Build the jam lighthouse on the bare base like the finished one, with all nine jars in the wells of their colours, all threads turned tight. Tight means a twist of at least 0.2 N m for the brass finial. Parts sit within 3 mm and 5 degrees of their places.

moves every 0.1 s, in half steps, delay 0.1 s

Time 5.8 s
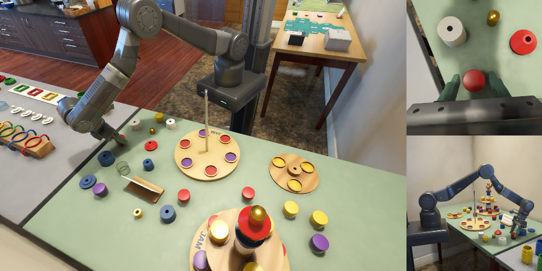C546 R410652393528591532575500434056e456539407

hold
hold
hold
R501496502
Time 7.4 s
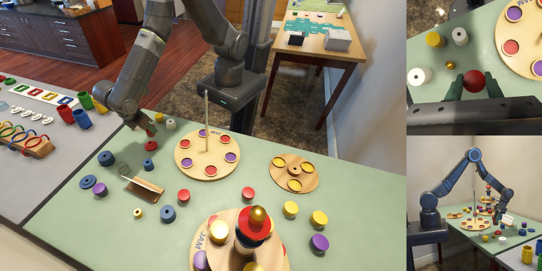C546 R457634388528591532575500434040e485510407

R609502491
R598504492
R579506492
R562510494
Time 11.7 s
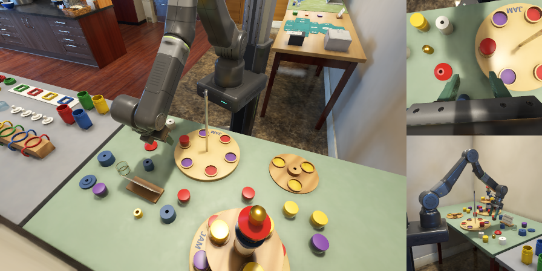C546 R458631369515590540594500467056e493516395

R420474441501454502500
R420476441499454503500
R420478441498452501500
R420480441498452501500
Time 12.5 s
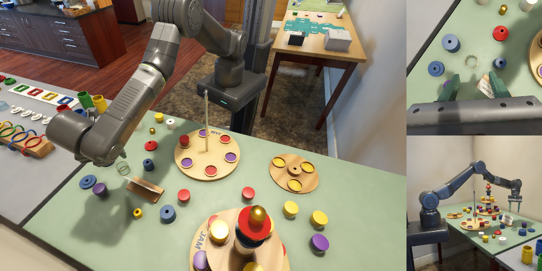C546 R420624340484591539592499540056e484539384

R431556451499460503500
R456566470499470503500
R480560487498480501500
R494548496498488501500
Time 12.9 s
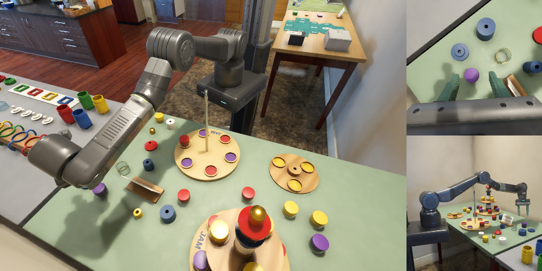C546 R410635332476590535581499558056e480555380

R500534500498492501500
R503518501
hold
hold
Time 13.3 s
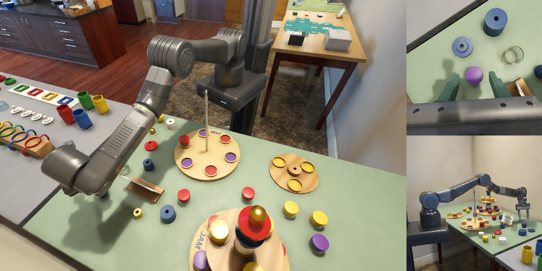C546 R409641332474591533578500562056e480557379

R498518505
R497536508
R497542508
R496532506
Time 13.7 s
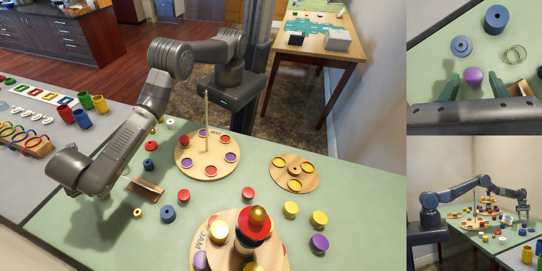C546 R409647333474591533578500562056e479560379

R496526506
R498518505500500500473
R500510504
hold
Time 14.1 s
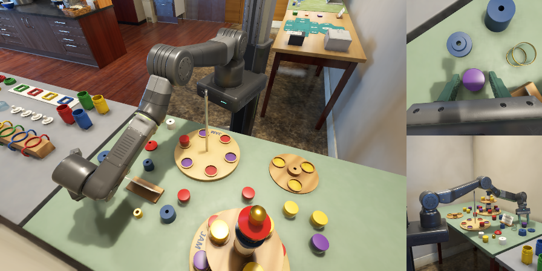C546 R408652333474591533578500562055e478563379

hold
R501496502
R501482502
R501462502
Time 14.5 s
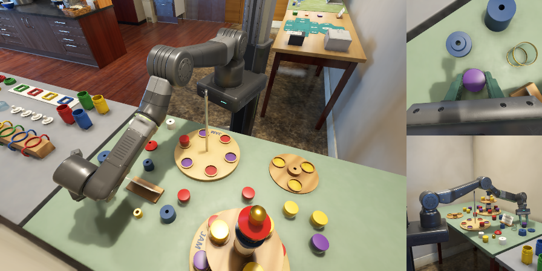C546 R408650333474591533578500562041e478562379

R502440504
R506422504
R518404509
R532396515
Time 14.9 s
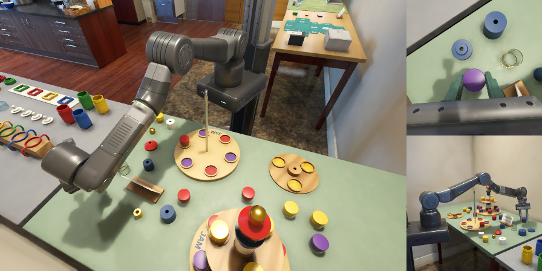C546 R410636334474591533578500562041e480550381

R556404524
R578424531
R595448538
R604470545
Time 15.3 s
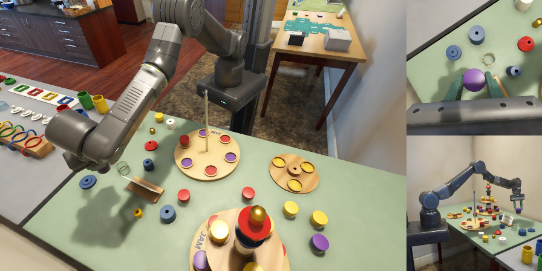C546 R425619340473591533578500562041e490527388

R607490550
R607506550
R606518548
R605526546
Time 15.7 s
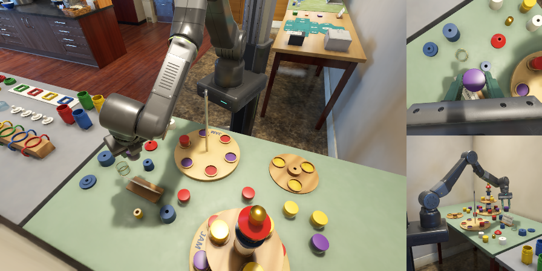C546 R448620350473591533578500562041e503513394

R605534542
R604540536
R598540527
R587542524
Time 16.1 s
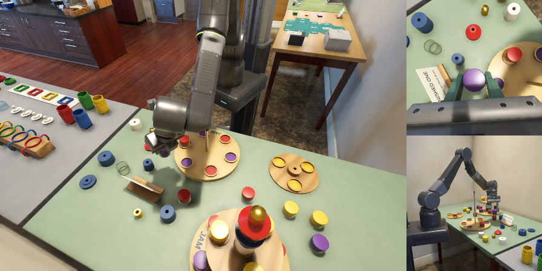C546 R472629358473590533578500562041e514508395

R570540519
R549536514
R529532508
R516528505
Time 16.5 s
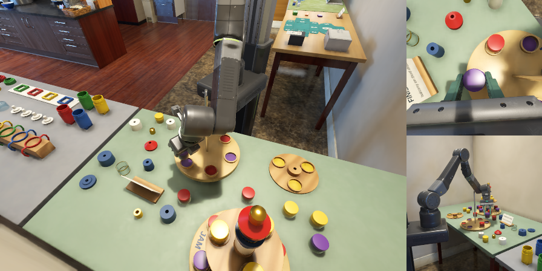C546 R481637361473590533578500562041e520510392

R506516504
hold
hold
hold
R499514503
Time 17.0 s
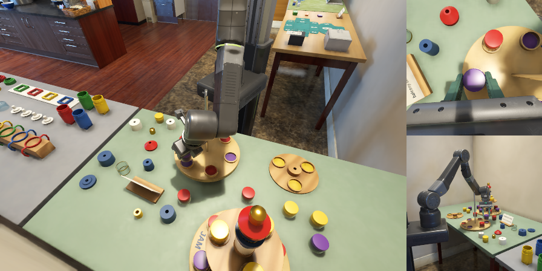C546 R482639361474591533578500562041e520511391

R499530503
R499534503
R501526502
R501520502
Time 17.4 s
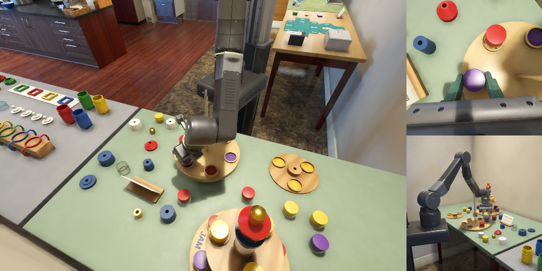C546 R482646361474590533578500562041e519516387

R501514502
R499508503
hold
hold
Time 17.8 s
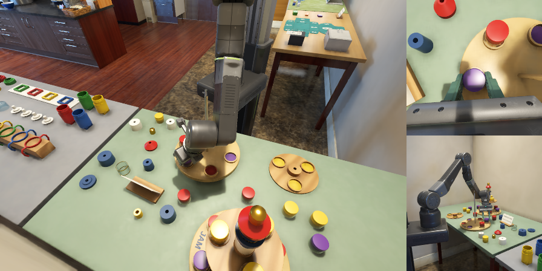C546 R482648361474591533578500562041e519517386

R501498502
hold
hold
R499498503
R499498503500500500511
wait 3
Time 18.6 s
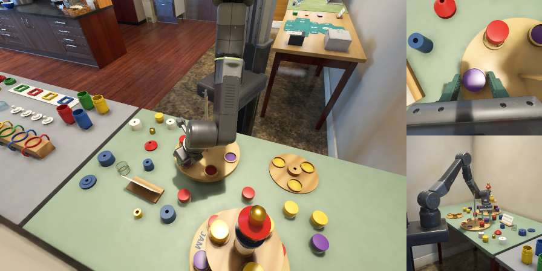C546 R482648361474590533578500562052e519517386

R501492502
R504478498
R505464491496500497500
R506452479492496493500
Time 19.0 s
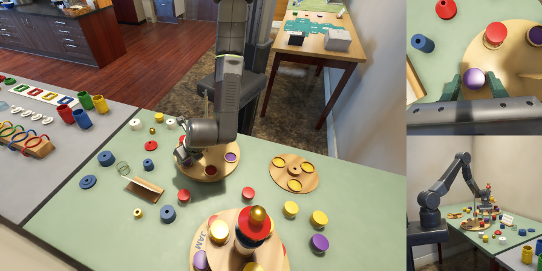C546 R483644360474591533578500562052e520514388

R503452461486492489505
R501468426478488482500
R497486399472486476500
R494498392473486473500
